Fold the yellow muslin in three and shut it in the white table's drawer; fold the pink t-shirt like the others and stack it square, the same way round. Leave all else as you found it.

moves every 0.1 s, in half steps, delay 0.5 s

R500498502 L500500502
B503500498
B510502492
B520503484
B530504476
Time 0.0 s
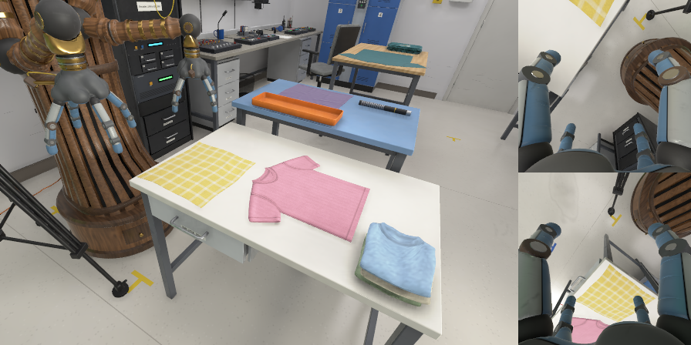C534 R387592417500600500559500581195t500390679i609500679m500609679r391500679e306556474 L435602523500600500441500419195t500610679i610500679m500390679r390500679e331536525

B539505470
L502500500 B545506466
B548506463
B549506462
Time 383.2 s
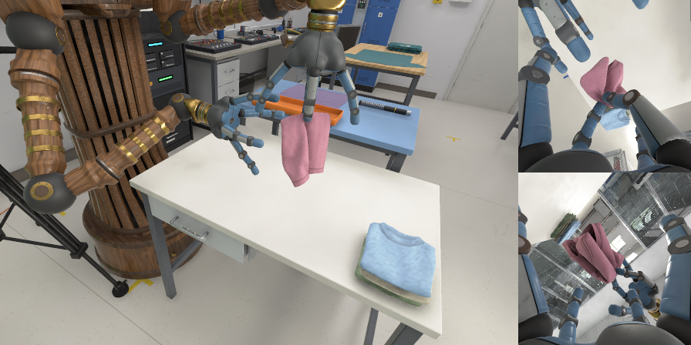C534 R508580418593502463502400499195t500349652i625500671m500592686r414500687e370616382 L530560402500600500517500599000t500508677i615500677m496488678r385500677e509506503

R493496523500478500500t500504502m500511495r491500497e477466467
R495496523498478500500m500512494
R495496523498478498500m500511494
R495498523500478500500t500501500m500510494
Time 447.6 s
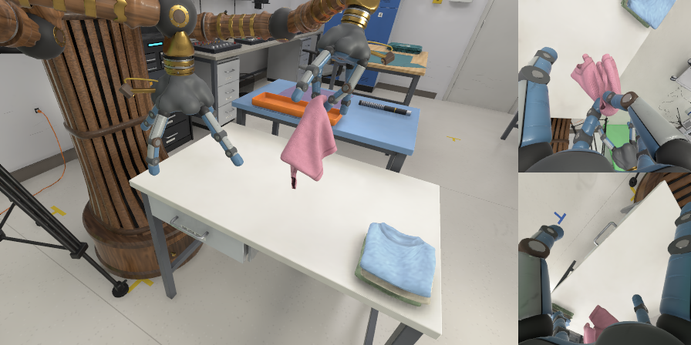C534 R459583390500600500549500587185t500397679i645500658m500602680r354500658e363496352 L541557411476594475568497426000t500509680i615500677m500489682r384500677e519525520

R478494505t500508500m500489500e487508496 L461528495504500499500
R478494505t500508500m500488500e487518492 L471528498504500497500
R478496503t500508500m500488500e488524489 L482530500504500497500
R480496503t500508500m500488500e490526489 L495532505504502497500
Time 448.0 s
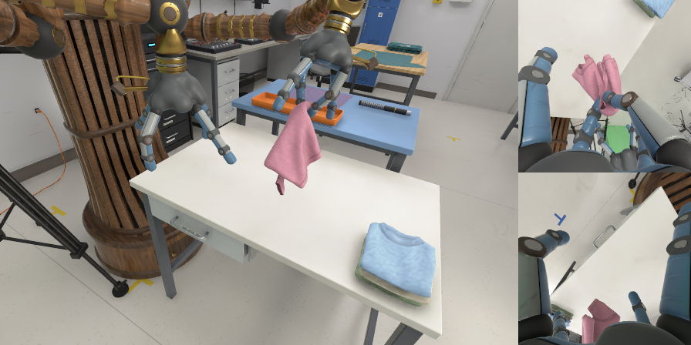C534 R455582390500600500549500587162t500407679i644500659m500588679r354500658e359495352 L530561407478595478568498426000t500509680i615500677m500489682r384500677e519526519

R480496505t500508500m500488500e491522491 L510534511504502497500
R480496505t500508500m500488500e487514494 L523536519504500497500
R482494504t500508500m500488500e490506497 L532538526503500495500
R486496504t500511500m500488500 L536540529503500495500
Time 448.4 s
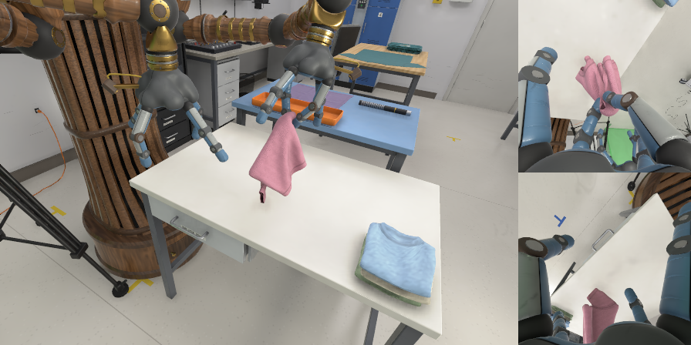C534 R450581391500600500549500587137t500417679i644500659m500574679r354500658e355496351 L522568406480596480568499427000t500509680i615500677m500489682r384500677e519529519

R490498503t500512500m500487500 L539540531503500495500
Rt500512500m500487500 L536540527501500496500e506512515
R498498502t500512500m500487500 L532538526501500496500
Rt500513500m500489500 L530538526503498495500
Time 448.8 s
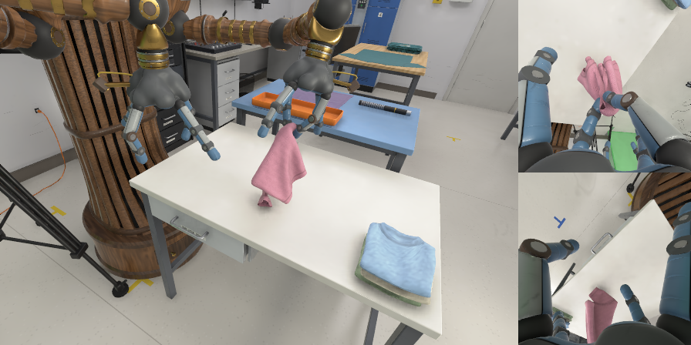C534 R446581391500600500549500587112t500427679i644500659m500559679r354500658e351499349 L525576408482597484567500426000t500509680i615500677m500489682r384500677e520532519

Rt500513500m500494500 L530540524
Rt500513500m500496500 L529540522502500498500
Rt500512500 L531540522501500496500
Rt500504498i501500499m500492497r501500500 L530540524501500496500
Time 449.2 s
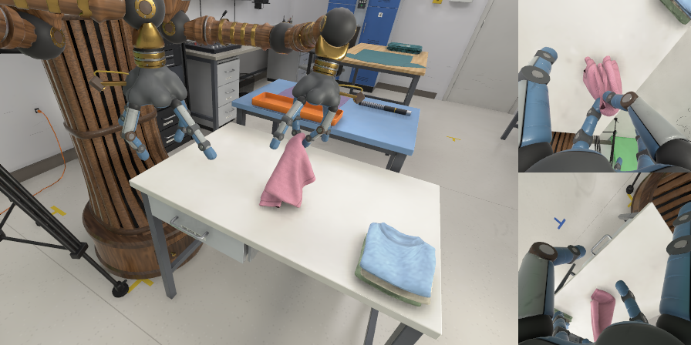C534 R444580391500600500549500587082t500442679i644500659m500544679r354500658e349499349 L534586414485598486567500426000t500509680i615500677m500489682r384500677e521536524

Rt500500499i502500498m500500499r500500499 L530540524504500497500
Rt500502500m500502500r499500499 L532538524504500497500e499514504
Ri503500497m500503501 L532538526501500496500e501510510
L534536528501500496500
